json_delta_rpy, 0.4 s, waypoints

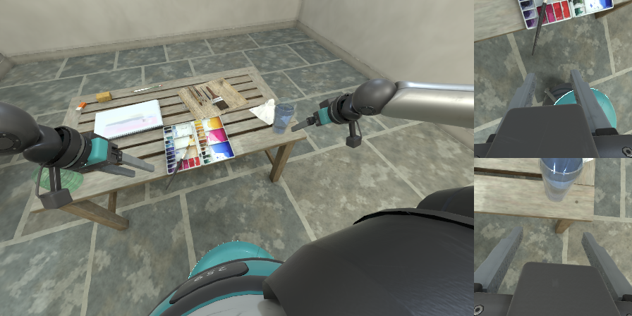R 387 -371 174, 54 -1 -84, -1 -100 1, 80. L 356 142 207, 19 -31 -93, -20 -94 28, 46. Camera 78 -23 568, 54 -18 -82, -32 -95 0

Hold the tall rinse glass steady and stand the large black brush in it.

{"right": {"position": {"x": 31.8, "y": -4.5, "z": -41.6}, "rotation": {"roll": 0.2, "pitch": -13.8, "yaw": 0.0}}, "left": {"position": {"x": 9.1, "y": 40.6, "z": -77.9}, "rotation": {"roll": -10.2, "pitch": -8.1, "yaw": -5.4}}}
